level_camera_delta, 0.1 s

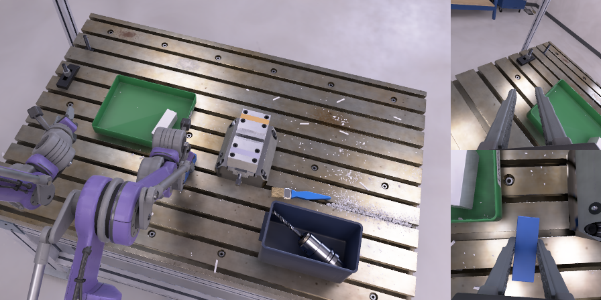R -74 1140 593, 10 97 24, 92 0 -39, 33. L -402 1020 681, -20 56 80, 76 -43 49, 32. Camera 1168, 3 87 49, 100 -4 0

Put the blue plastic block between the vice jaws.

R500495500500500500467 L500500500
